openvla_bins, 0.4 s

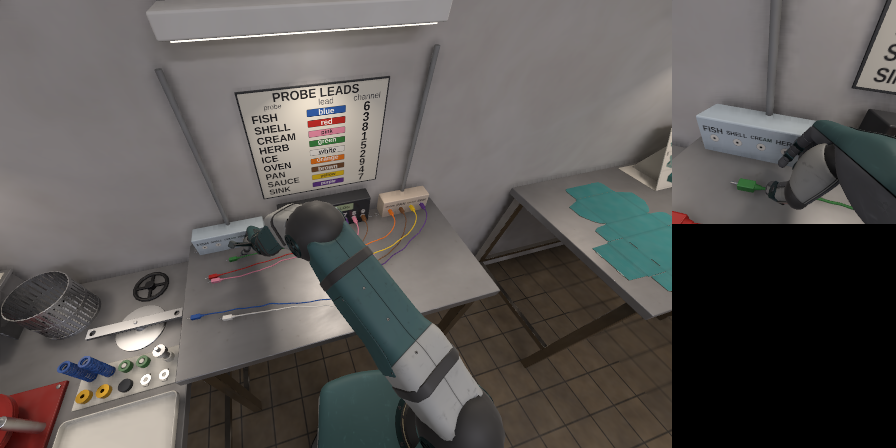R -325 85 937, -55 58 59, -8 -75 66, 13, tips 15 27 124, 15 67 126, 6 43 74. Base. Head 0 48. Camera 1661, 0 -67 -74

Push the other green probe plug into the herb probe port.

126 129 129 128 128 128 34 128 128 128 128 128 128 128 128 128 128 128 128 128 128
